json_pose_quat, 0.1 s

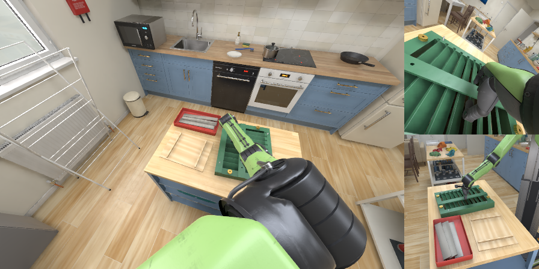R 372 -520 73, -3 -2 -100, -84 -54 3, 30, tips 16 16 107, 16 78 108, 6 44 74, -10 41 66. Base. Head -35 52. Camera 112 -43 802, 51 -35 -79, -57 -82 0
{"arm": {"position": [0.372, -0.520, 0.073], "rotation": [0.014, 0.878, -0.478, -0.008], "gripper": 0.030, "thumb": [0.016, 0.016, 0.107], "index": [0.016, 0.078, 0.108], "middle": [0.006, 0.044, 0.074], "ring": [-0.010, 0.041, 0.066]}, "base": [0.000, 0.000, 0.000], "head": [-0.609, 0.906]}

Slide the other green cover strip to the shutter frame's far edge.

{"arm": {"position": [0.372, -0.521, 0.073], "thumb": [0.016, 0.015, 0.107], "index": [0.016, 0.077, 0.107], "middle": [0.006, 0.043, 0.074], "ring": [-0.010, 0.040, 0.065]}, "base": [0.000, 0.000, 0.019], "head": [-0.608, 0.906]}
